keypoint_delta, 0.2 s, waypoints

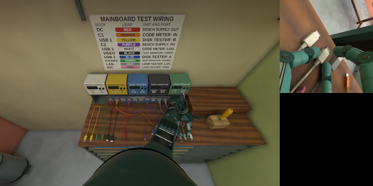R 303 741 260, 1 63 -77, -86 -38 -33, 28, tips 0 -22 152, 19 11 152, -19 11 152. Base. Head 0 50. Camera 763, 0 77 64, 100 0 0

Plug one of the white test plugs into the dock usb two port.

R500502499497498499505501502t500501501i498499500m502499500 B500500500 E499496
